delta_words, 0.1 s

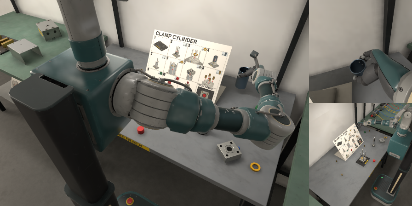R 408 649 897, -40 63 66, 85 0 52, 47, tips 15 15 124, 24 77 125, 6 78 125, -10 43 56, -22 42 51. Base. Camera 771, -4 67 74, 100 6 0

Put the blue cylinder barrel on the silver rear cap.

R up 4 near 1 close 15t503536490i498481496m499482495r500499500l501499501 B500500500
